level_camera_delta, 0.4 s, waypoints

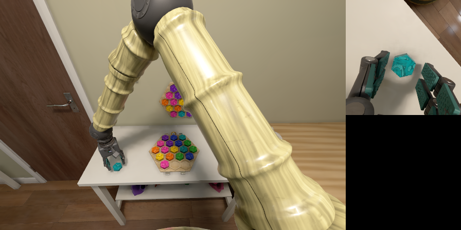R -300 605 408, 0 100 0, -86 0 -50, 57. Base. Head -13 36. Camera 661, 0 59 81, 100 0 0

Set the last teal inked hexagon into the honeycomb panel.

R501529499500498500500 B500500500
